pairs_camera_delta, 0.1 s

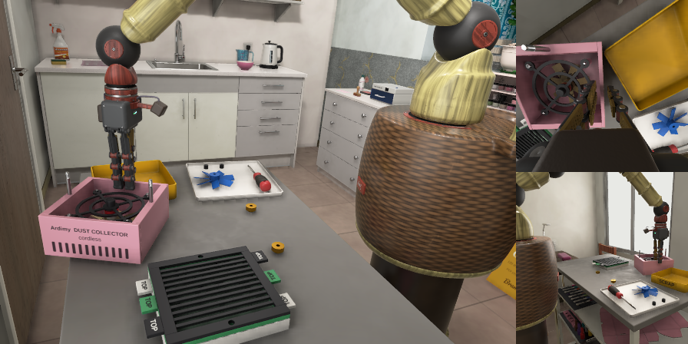R -294 13 820, -7 93 37, 7 -37 93, 21. Camera 434, 7 -92 -37

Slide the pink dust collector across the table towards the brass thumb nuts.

position x=+0 y=+0 z=+0 rotation rx=+0.0 ry=+0.0 rz=+0.1 grip=-14
